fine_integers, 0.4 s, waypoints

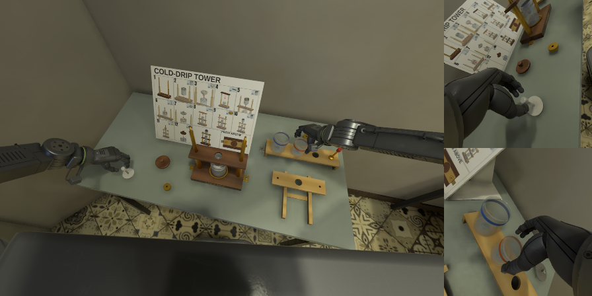R 514 -283 99, 0 0 -100, 96 28 0, 64, tips 13 1 105, 20 77 106, 5 78 105, -8 33 56, -18 33 50. L 393 393 65, -1 -1 -100, -60 80 0, 23, tips 13 -22 104, 20 -57 105, 5 -57 105, -8 -34 56, -18 -33 50. Base. Head 3 59. Camera 121 4 680, 52 3 -85, 5 -100 0
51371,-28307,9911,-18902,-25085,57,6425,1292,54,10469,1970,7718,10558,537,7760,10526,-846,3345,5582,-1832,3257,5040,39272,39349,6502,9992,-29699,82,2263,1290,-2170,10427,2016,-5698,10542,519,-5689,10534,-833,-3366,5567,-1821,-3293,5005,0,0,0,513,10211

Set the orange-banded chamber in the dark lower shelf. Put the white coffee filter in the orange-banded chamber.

51452,-28322,8374,-18907,-25090,28,3430,1266,1044,10467,1969,7066,10462,535,6949,10531,-846,3346,5482,-1732,3257,4940,39317,39371,5929,10013,-29705,74,1097,1290,-2570,10427,2018,-4831,10547,519,-4920,10539,-835,-3368,5551,-1806,-3300,5009,-3,10,0,513,10201
